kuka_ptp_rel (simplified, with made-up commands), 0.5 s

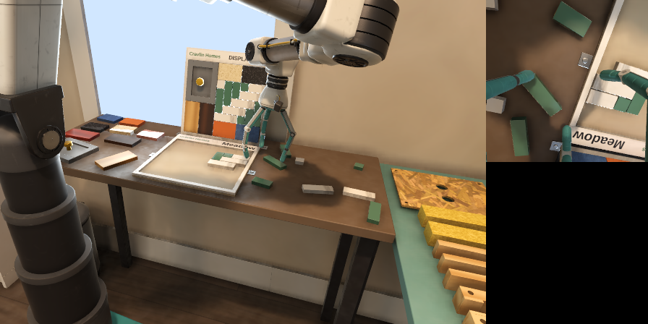R joints 62 57 -83 103 76 -76 -36, 515 -301 48, -7 7 -99, 13 99 7, 110, tips 0 -62 200, 53 31 199, -53 30 199. Torso joints 459. Base. Camera -345 -524 477, 84 28 -47, 34 -94 5

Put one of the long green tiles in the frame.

PTP_REL {A1 0.52, A2 -1.48, A3 0.29, A4 -4.72, A5 3.26, A6 -1.59, A7 -7.25}
GRIP(110.7)
